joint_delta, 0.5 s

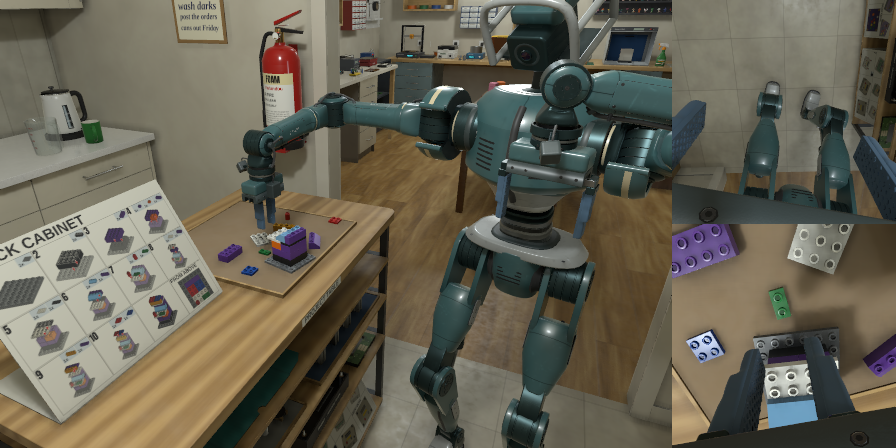R joints 94 85 -99 92 -90 85 88, 394 -520 108, 0 1 -100, -99 -14 0, 31. L joints 118 40 -93 108 -64 98 -110, 392 140 302, 0 0 -100, 0 -100 0, 110. Torso joints 427. Base. Camera 1107 321 613, -69 -58 -43, -64 77 -1

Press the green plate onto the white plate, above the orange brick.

R479481425455502404440497 L500501496502499496500500 T502 B500500500
